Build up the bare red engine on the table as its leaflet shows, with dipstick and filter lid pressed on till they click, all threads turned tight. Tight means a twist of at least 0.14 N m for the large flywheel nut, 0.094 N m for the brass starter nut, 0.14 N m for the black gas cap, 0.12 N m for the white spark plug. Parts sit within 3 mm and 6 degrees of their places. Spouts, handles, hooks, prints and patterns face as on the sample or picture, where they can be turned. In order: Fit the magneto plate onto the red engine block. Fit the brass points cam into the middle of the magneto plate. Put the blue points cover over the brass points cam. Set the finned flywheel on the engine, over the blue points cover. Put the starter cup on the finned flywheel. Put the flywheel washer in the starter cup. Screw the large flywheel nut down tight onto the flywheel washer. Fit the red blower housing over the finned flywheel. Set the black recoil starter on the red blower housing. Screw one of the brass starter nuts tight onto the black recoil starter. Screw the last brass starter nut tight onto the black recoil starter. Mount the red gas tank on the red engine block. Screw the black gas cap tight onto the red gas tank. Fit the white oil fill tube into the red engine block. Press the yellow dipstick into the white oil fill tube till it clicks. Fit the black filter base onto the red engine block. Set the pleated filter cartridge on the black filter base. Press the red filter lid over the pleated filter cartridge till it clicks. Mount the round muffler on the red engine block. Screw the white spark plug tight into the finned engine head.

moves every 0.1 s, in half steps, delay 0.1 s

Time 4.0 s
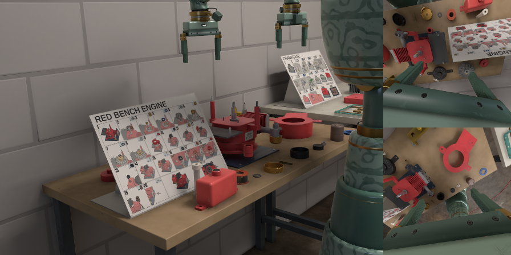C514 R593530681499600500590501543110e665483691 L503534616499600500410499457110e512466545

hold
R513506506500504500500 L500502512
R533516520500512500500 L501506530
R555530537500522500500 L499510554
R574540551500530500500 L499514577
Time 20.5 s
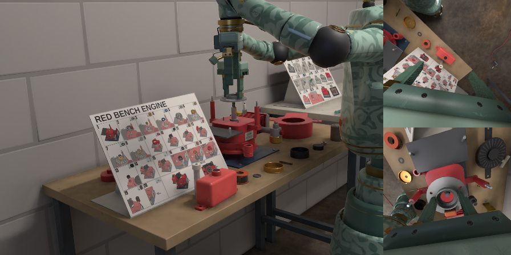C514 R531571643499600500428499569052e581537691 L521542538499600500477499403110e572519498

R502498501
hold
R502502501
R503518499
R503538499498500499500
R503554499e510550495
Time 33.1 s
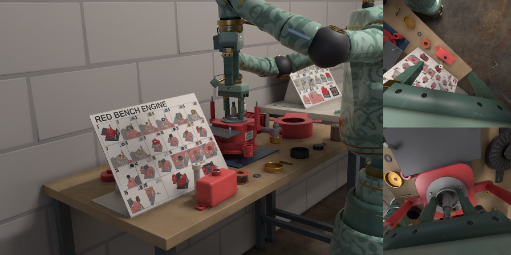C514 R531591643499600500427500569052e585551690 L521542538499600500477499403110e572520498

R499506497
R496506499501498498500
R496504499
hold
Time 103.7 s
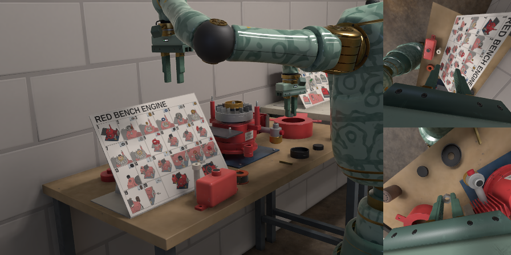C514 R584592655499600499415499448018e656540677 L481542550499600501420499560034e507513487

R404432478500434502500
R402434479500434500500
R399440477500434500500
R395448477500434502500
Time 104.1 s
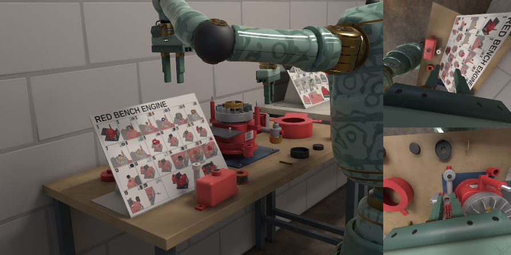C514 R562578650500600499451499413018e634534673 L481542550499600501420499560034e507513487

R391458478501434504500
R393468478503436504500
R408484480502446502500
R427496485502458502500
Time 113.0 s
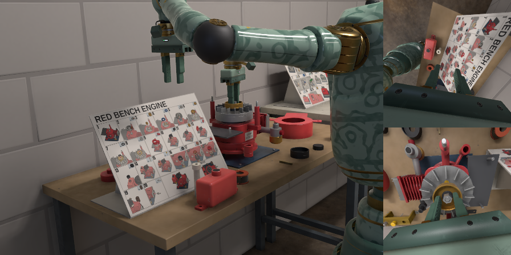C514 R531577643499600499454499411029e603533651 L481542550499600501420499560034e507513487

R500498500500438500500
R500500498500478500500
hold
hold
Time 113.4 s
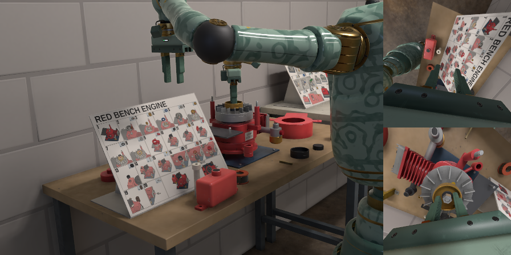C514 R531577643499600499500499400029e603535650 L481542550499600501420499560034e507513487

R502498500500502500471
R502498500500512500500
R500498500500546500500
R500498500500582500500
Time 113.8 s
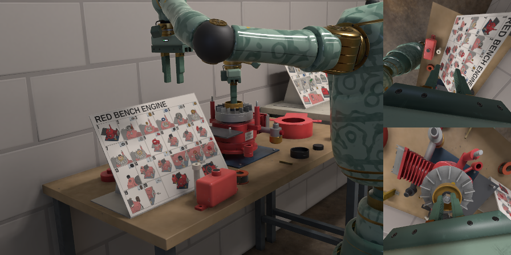C514 R531577643499600500497500400018e603535650 L481542550499600501420499560034e507513487

R500498500498600500500
R502498500498606500500
R502498500500608500500
R502498500500608500500
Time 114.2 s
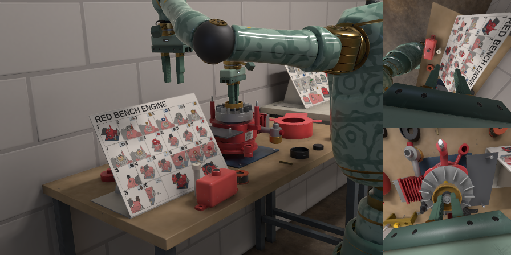C514 R531577643499600499434499425018e603532651 L481542550499600501420499560034e507513487

R502498500498606500500
R502498500498606500500
R502498500498606500500
R502498500498608500500
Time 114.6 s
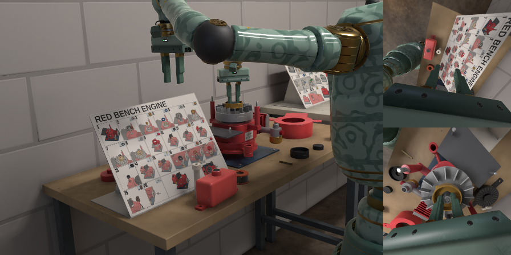C514 R531577643499600499400499496018e604528652 L481542550499600501420499560034e507513487

R502500500498608498500e503474504
R502500500498606498500
R502500500498606498500
R504500499498606498500
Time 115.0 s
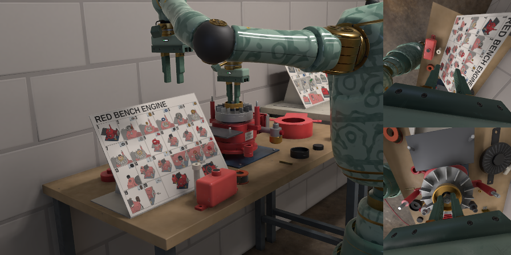C514 R531577643498600498428500569018e604523653 L481542550499600501420499560034e507513487

R504500499498608498500
R504500499498608498500
R504500499498606498500
R504500499498606498500
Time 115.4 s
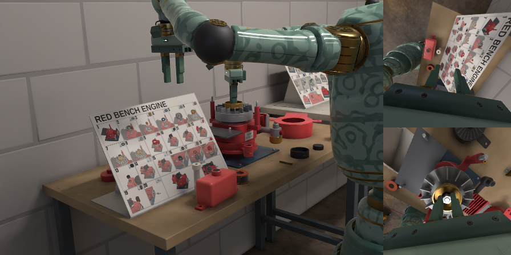C514 R531577643497600499500501600018e604519653 L481542550499600501420499560034e507513487

R504500499498606498500e499472494
R504500499498608498500
R504500497498606500500
R504500497498606500500
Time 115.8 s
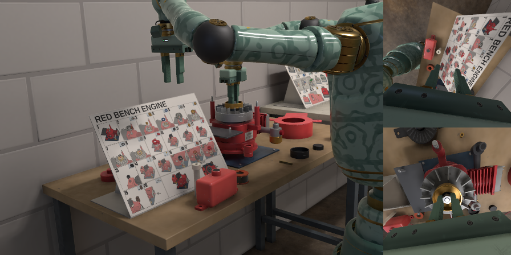C514 R531577643498600500572502569018e604514652 L481542550499600501420499560034e507513487

R504500497498606500500
R504500497498608500500
R504500497498608500500e496472486
R502500498498598500500
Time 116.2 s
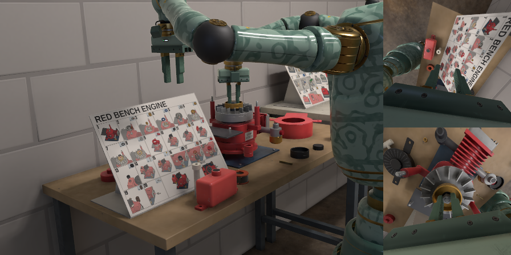C514 R531577643498600500600502496018e603509650 L481543550499600501420499560034e507513487

R502500498498562500500
hold
hold
hold
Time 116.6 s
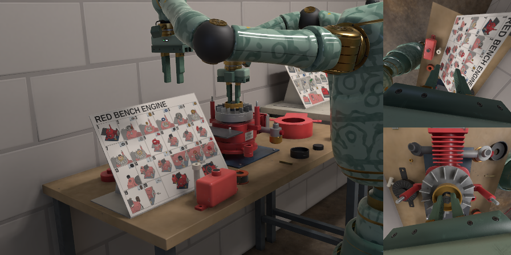C514 R531577643498600500587502450018e602506648 L481542550499600501420499560034e507513487

R502500498498498500511
R502500498498490500500
R502500498500454500500
R502498500500416500500
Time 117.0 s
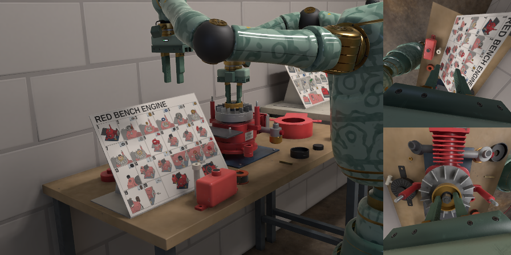C514 R531577643498600500590501457029e602506648 L481542550499600501420499560034e507513487

R500498500500398500500
R500498502500396502500
R502498500502394502500e506518511
R502500500502394502500
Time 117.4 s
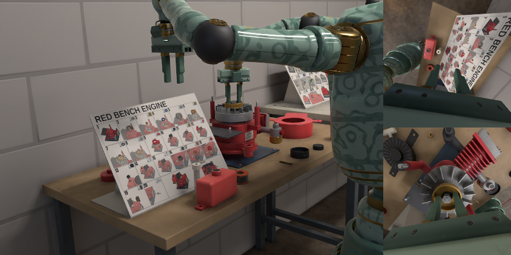C514 R531577643497600499595503531029e603511651 L481542550499600501420499560034e507513487

R500500500500394500500
R500498500500394500500
R502500500502394500500
R502500498502392500500
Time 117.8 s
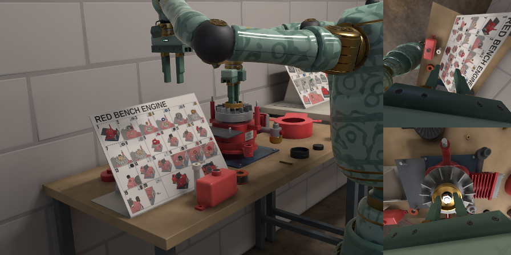C514 R531577643498600498544503590029e604516653 L481542550499600501420499560034e507513487

R500498498502392502500e498514500
R500500500502394502500
R502500500500394500500
R502500500500392500500
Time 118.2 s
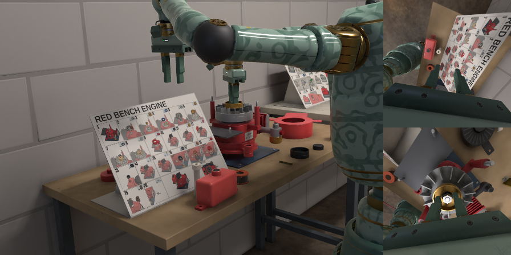C514 R531577643498600498466501594029e604520653 L481542550499600501420499560034e507513487

R500498500502392502500
R502498500502394502500
R502500500502394500500
R502500500502392500500
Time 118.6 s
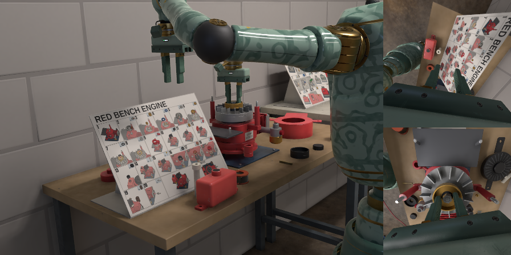C514 R531577643498600498409499541029e604525653 L481542550499600501420499560034e507513487

R502500498502394500500
R500498498500394502500
R500498500500392502500
R502500500502392500500
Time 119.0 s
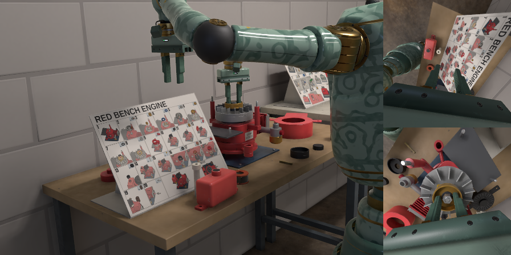C514 R531577643499600498407498462029e604530652 L481542550499600501420499560034e507513487

R502500500502394500500
R500500500500394502500
R500498500500392502500
R502498500502400500500
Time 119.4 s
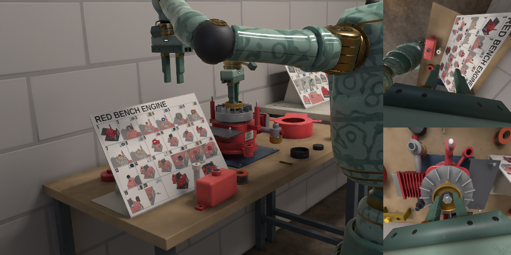C514 R531577643499600499463498407029e603534651 L481542550499600501420499560034e507513487

R500498500502438500500
R500500500500478500500
hold
hold
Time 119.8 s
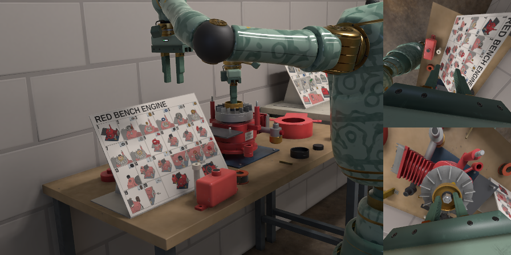C514 R531577643499600499501499400029e603536649 L481542550499600501420499560034e507513487

R502498500500504500471
R502498498500512500500
R500498500500546500500
R500498500500582500500e503480508
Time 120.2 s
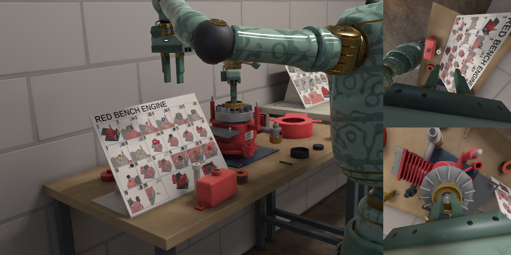C514 R531577643499600499492499400018e603536650 L481542550499600501420499560034e507513487

R502498500500600500500
R502498500500604500500
R502498500500606500500
R502498500498608500500
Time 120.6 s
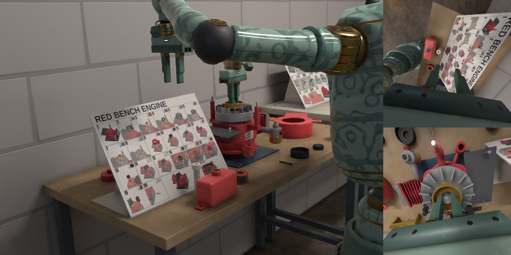C514 R531577643499600499427499432018e603532651 L481542550499600501420499560034e507513487

R502498500498606500500
R502500500498606500500
R502500500498606498500
R502500500498606498500
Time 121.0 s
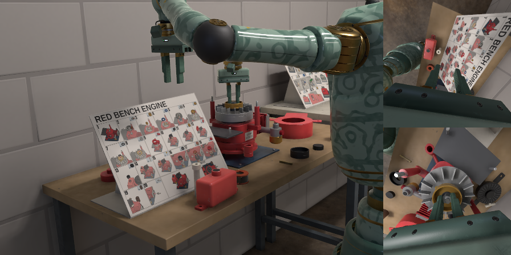C514 R531577643498600499400498505018e604529652 L481542550499600501420499560034e507513487

R502500500498608500500
R502500500498608500500e501474504
R502500500498606498500
R502500500498606498500
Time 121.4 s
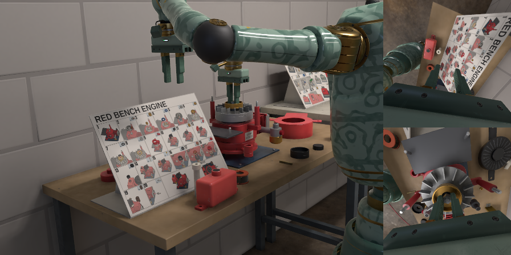C514 R531577643498600498435500576018e604524653 L481542550499600501420499560034e507513487

R504500499498606498500
R504500499498606498500
R504500499498608498500
R504500499498606498500
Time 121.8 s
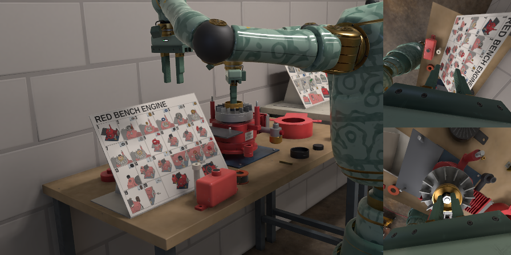C514 R531577643497600499509501600018e604520653 L481543550499600501420499560034e507513487

R504500499498606498500e501472496
R504500497498606500500
R504500497498606500500
R504500497498606500500
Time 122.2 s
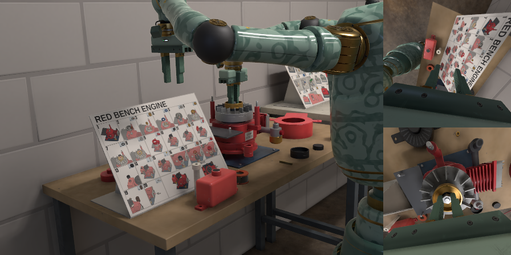C514 R531578643497600500578502563018e604514652 L481543550499600501420499560034e507513487

R504500497496606501500
R504500497496606501500
R502500498498608500500e496474486
R502500498498600500500
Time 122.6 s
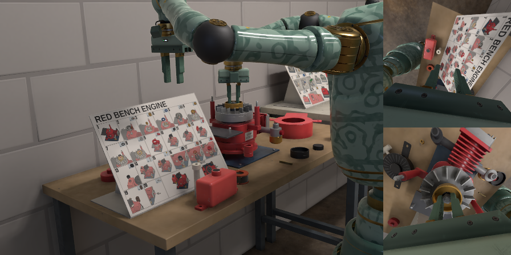C514 R531578643498600500599502488018e603510650 L481542550499600501420499560034e507513487

R502500498498562500500
hold
R502500500500502500500
hold
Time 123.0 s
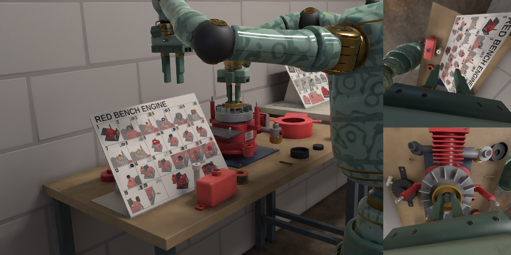C514 R531578643498600500588502452018e602507648 L481542550499600501420499560034e507513487

R502500498500500500511
R502500498500498500500
R502498500500488500500
R500498500500452500500
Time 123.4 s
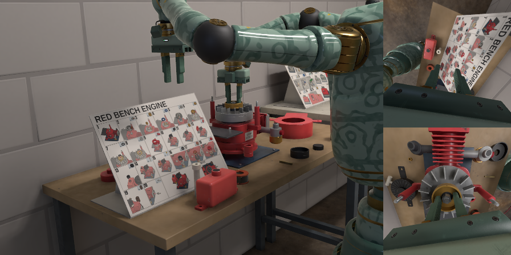C514 R531578643498600500588501453029e602507648 L481542550499600501420499560034e507513487

R500498500500414502500
R502500500502396502500
R502498500502390500500e505520509
R500498500500390500500
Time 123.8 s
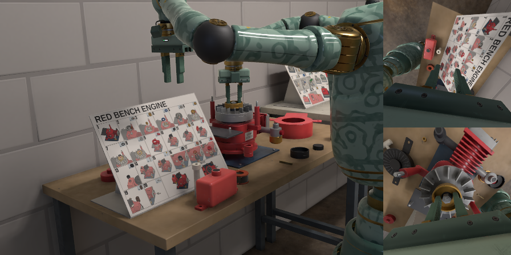C514 R531578643497600500599503515029e603510651 L481542550499600501420499560034e507513487

R500498500500390500500
R502500500502390500500
R502500500502388502500
R500500498500388502500e501520504
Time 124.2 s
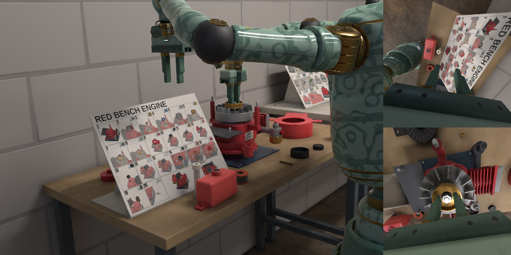C514 R531577643498600499555502583029e604516652 L481542550499600501420499560034e507513487

R500500498500388500500
R502500500502388500500
R502498500502390502500
R502498500502390502500
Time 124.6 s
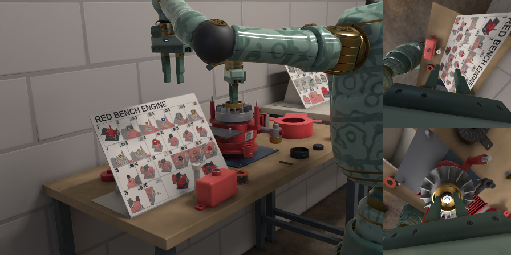C514 R531578643498600498474501597029e604521653 L481542550499600501420499560034e507513487

R500500500502390500500
R500500500502388500500
R502500500502388500500
R502498500500388500500
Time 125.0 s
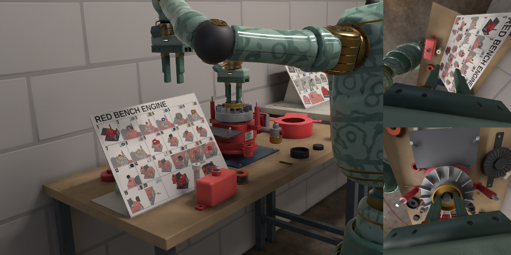C514 R531577643499600498411499546029e604526653 L481542550499600501420499560034e507513487

R502500498500388502500
R500500498500390502500e500514498
R500498500502398502500
R500498500502436500500
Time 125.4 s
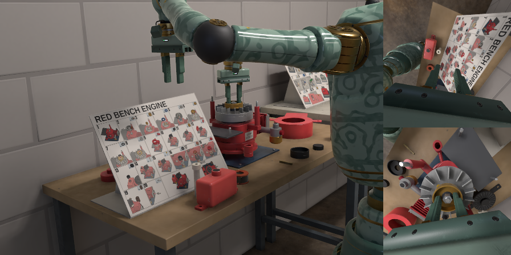C514 R531578643499600498406498466029e604530652 L481542550499600501420499560034e507513487

R502500500500476500500
hold
hold
R500498500500504500471
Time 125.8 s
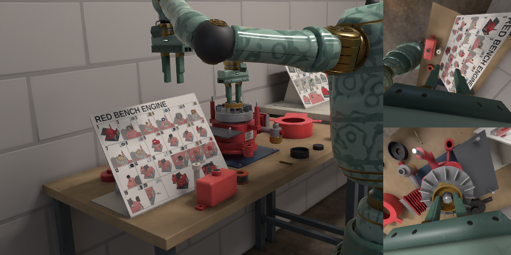C514 R531578643499600498415498448029e603531652 L481542550499600501420499560034e507513487

R500498500500512500500
R502498498500548500500
R502498500500586500500
R502500500500604500500
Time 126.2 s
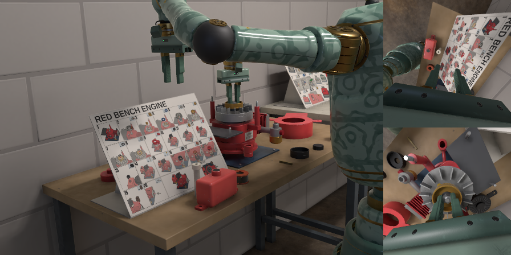C514 R531578643499600498404498471018e603530652 L481542550499600501420499560034e507513487

R502500500500610498500
R502500500498612498500
R502500500498612500500
R502500500498610498500
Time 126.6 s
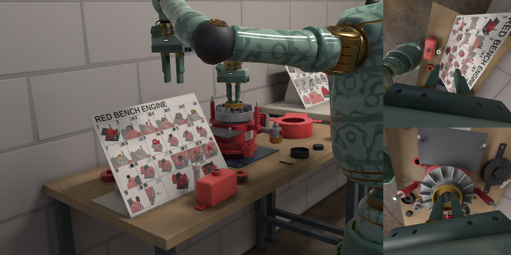C514 R531578643498600498414499550018e604527653 L481542550499600501420499560034e507513487

R502500500498610498500e500474500
R502500500498612498500
R502500500498612498500
R502500500498610498500
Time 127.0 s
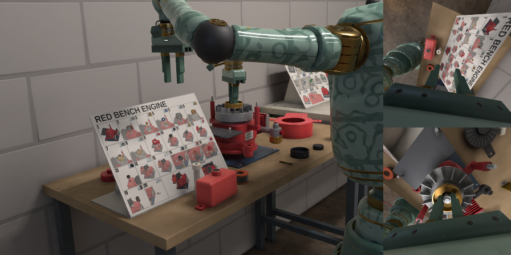C514 R531578643498600499479501598018e604521653 L481542550499600501420499560034e507513487

R502500500498610498500
R502500500498612500500
R502500500498612500500e499472496
R502500500498610500500
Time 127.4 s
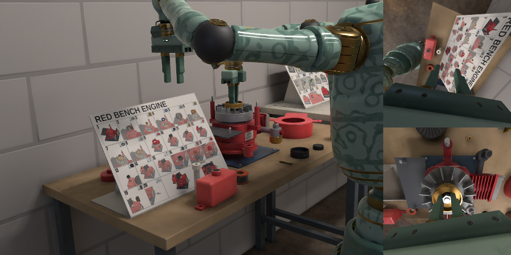C514 R531578643497600499559502581018e604517653 L481542550499600501420499560034e507513487

R502500500498612500500
R502500500500490500500
hold
hold
